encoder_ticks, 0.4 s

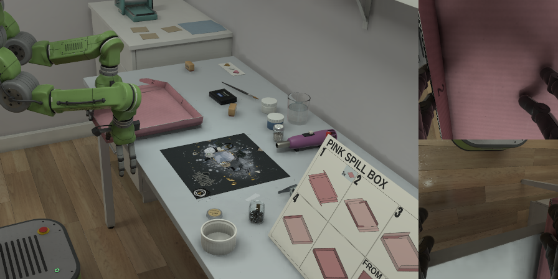R joints 32 -18 34 81 148 138 12, 367 -278 767, 1 38 -92, 2 92 38, 126, tips 18 -74 147, 18 74 147, -18 70 147, -18 -74 146. L joints -27 -1 24 78 133 134 -22, 413 10 771, -10 0 -100, 100 -1 -10, 114, tips 19 64 147, 18 -66 149, -18 -66 149, -18 45 147. Torso joints 723. Base. Camera -48 -1785 1651, 38 79 -48, 90 -43 1
2407,1840,2436,2973,3732,3615,2182,126,18,-74,147,18,74,147,-18,70,147,-18,-74,146,1736,2042,2315,2932,3563,3569,1798,114,19,64,147,18,-66,149,-18,-66,149,-18,45,147,723,0,0,2048

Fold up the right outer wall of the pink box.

2259,1790,2475,3069,3631,3615,2318,126,18,-73,146,18,74,147,-18,83,143,-18,-74,146,1742,2060,2303,2901,3573,3572,1790,87,18,50,148,18,-53,150,-18,-53,150,-18,37,147,722,0,0,2048
